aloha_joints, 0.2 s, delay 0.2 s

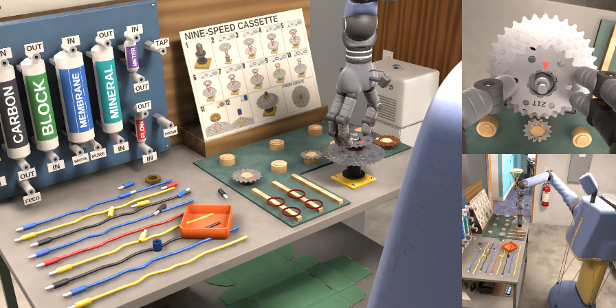R joints 143 68 -139 121 -83 16 54, 580 -502 950, -1 0 -100, 13 99 0, 59, tips 0 -36 176, 15 46 179, -15 46 179. Torso joints 582. Camera -172 675 1521, 65 -64 -41, -72 -69 -5
[2.490, 1.193, -2.423, 2.116, -1.443, 0.272, 0.936, 0.39, 0.000, -0.036, 0.176, 0.015, 0.046, 0.179, -0.015, 0.046, 0.179, 0.582]

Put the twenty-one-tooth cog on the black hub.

[2.476, 1.197, -2.424, 2.120, -1.433, 0.258, 0.939, 0.29, 0.000, -0.025, 0.174, 0.015, 0.040, 0.178, -0.015, 0.037, 0.178, 0.582]
